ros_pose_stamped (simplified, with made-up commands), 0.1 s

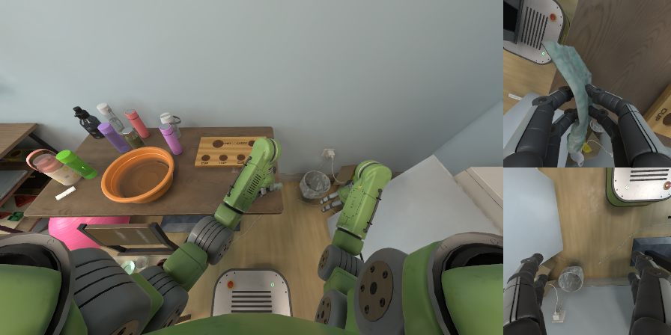R 413 -393 786, 0 0 -100, 1 100 0, 126, tips 18 -74 147, 18 74 147, -18 74 147, -18 -74 147. L 475 -51 832, 1 0 -100, 92 39 1, 0, tips 19 2 146, 18 -12 146, -18 -8 147, -18 6 147. Base. Head 0 53. Camera 106 -3 1486, 60 0 -80, 0 -100 0
right_pose: {position: {x: 0.4127, y: -0.3929, z: 0.7862}, orientation: {x: -0.004, y: -1.000, z: 0.001, w: 0.000}}
right_gripper: {position: 0.1261}
right_thumb: {thumb_x: 0.0184, thumb_y: -0.0738, thumb_z: 0.1467}
right_index: {index_x: 0.0184, index_y: 0.0736, index_z: 0.1467}
right_middle: {middle_x: -0.0184, middle_y: 0.0736, middle_z: 0.1467}
right_ring: {ring_x: -0.0184, ring_y: -0.0736, ring_z: 0.1467}
left_pose: {position: {x: 0.4755, y: -0.0512, z: 0.8323}, orientation: {x: 0.550, y: 0.835, z: 0.000, w: 0.005}}
left_gripper: {position: 0.0000}
left_thumb: {thumb_x: 0.0194, thumb_y: 0.0021, thumb_z: 0.1461}
left_index: {index_x: 0.0184, index_y: -0.0124, index_z: 0.1460}
left_middle: {middle_x: -0.0184, middle_y: -0.0080, middle_z: 0.1466}
left_ring: {ring_x: -0.0184, ring_y: 0.0063, ring_z: 0.1467}
base: {forward: 0.0000, left: 0.0000, turn_left: 0.000}
head: {pan: 0.000, tilt: 0.929}

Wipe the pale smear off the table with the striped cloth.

right_pose: {position: {x: 0.4130, y: -0.3925, z: 0.7862}, orientation: {x: -0.004, y: -1.000, z: 0.001, w: 0.000}}
left_pose: {position: {x: 0.4809, y: 0.0049, z: 0.8391}, orientation: {x: 0.496, y: 0.869, z: -0.001, w: 0.002}}
left_thumb: {thumb_x: 0.0184, thumb_y: -0.0233, thumb_z: 0.1295}
left_index: {index_x: 0.0184, index_y: 0.0241, index_z: 0.1235}
left_middle: {middle_x: -0.0184, middle_y: 0.0295, middle_z: 0.1211}
left_ring: {ring_x: -0.0184, ring_y: -0.0300, ring_z: 0.1212}
base: {forward: 0.0001, left: 0.0001, turn_left: 0.000}
